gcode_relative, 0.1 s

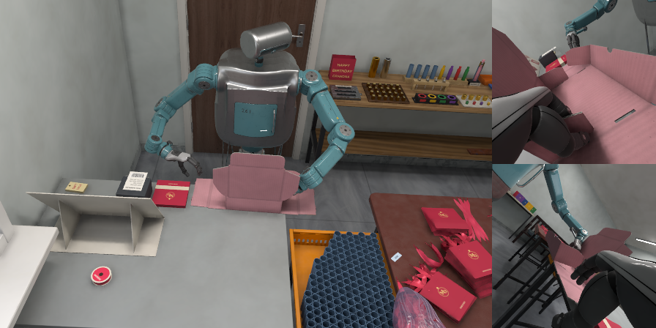R 379 -271 800, 23 51 -83, 34 76 56, 65, tips 15 7 124, 21 87 125, 4 87 126. L 524 106 797, -19 -7 -98, -3 100 -6, 0, tips 20 -32 123, 20 -44 123, 4 -44 122. Base. Camera 1774 -56 2041, -77 1 -64, -2 100 5

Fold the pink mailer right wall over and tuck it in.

T1 G91 G1 X-1.2 Y-2.9 Z-16.2 A4.8 B-2.2 C-0.7 S65.4
